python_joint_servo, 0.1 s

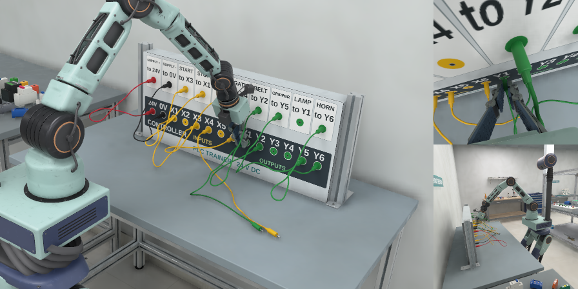R joints 6 36 -17 101 47 22 -53, 645 -164 132, 49 -3 -87, -7 -100 -1, 11. Torso joints 347. Base. Camera -714 -863 796, 79 46 -41, 52 -85 6
arm.servo_j([0.097, 0.622, -0.289, 1.755, 0.826, 0.389, -0.932])
arm.gripper.move(0.011)
torso.move(0.347)
base.move(0.000, 0.000, 0.000)

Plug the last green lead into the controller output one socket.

arm.servo_j([0.094, 0.651, -0.291, 1.708, 0.826, 0.393, -0.919])
arm.gripper.move(0.000)
